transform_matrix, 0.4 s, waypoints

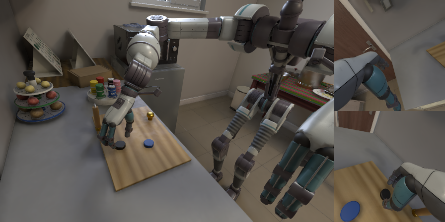R 845 -147 874, 0 0 -100, 96 27 0, 53, tips 21 21 153, 30 95 154, 6 95 155. L 721 318 1079, 0 0 -100, -100 0 0, 119, tips 22 14 152, 30 -130 154, 6 -130 154. Base. Camera 1030 312 1311, -56 -63 -53, -78 61 10
right matrix: -0.267 0.964 0.002 0.845 0.964 0.267 -0.002 -0.147 -0.003 0.002 -1.000 0.874; gripper: 0.053; thumb: 0.021 0.021 0.153; index: 0.030 0.095 0.154; middle: 0.006 0.095 0.155
left matrix: 0.000 -1.000 0.000 0.721 -1.000 0.000 0.000 0.318 0.000 0.000 -1.000 1.079; gripper: 0.119; thumb: 0.022 0.014 0.152; index: 0.030 -0.130 0.154; middle: 0.006 -0.130 0.154
base: 0.000 0.000 0.000

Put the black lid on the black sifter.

right matrix: -0.267 0.964 0.003 0.845 0.964 0.267 -0.002 -0.147 -0.003 0.002 -1.000 0.860; gripper: 0.050; thumb: 0.021 0.023 0.153; index: 0.029 0.094 0.154; middle: 0.006 0.094 0.155
left matrix: 0.000 -1.000 -0.001 0.721 -1.000 0.000 0.000 0.318 0.000 0.001 -1.000 1.079
base: 0.000 -0.001 0.000
